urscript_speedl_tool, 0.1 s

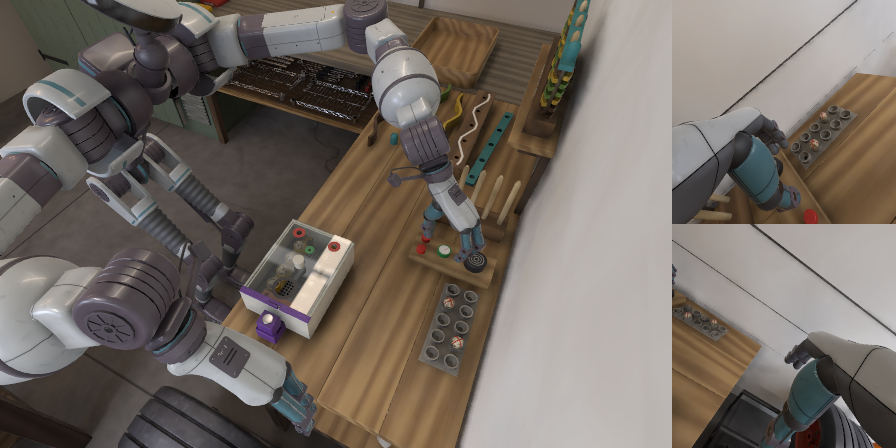R -116 597 171, -1 100 0, 90 1 -44, 119, tips 21 -14 152, 30 130 154, 6 130 155. L 242 741 539, -1 100 0, -74 -1 67, 68, tips 21 -14 153, 34 -102 155, 9 -102 154. Base. Camera 880, -1 78 63, 100 2 0

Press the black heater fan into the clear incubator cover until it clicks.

speedl(in_tool([0.000, 0.000, 0.000, 0.00, 0.00, 0.00]), a=5) # right
rq_move(0) # right
set_thumb([0.000, 0.000, 0.000]) # right
set_index([0.000, 0.000, 0.000]) # right
set_middle([0.000, 0.000, 0.000]) # right
speedl(in_tool([-0.141, -0.154, 0.054, -0.02, 0.01, -0.50]), a=5) # left
rq_move(109) # left
set_thumb([0.000, 0.000, 0.000]) # left
set_index([0.000, 0.000, 0.000]) # left
set_middle([0.000, 0.000, 0.000]) # left
set_base([0.000, 0.000, 0.00])
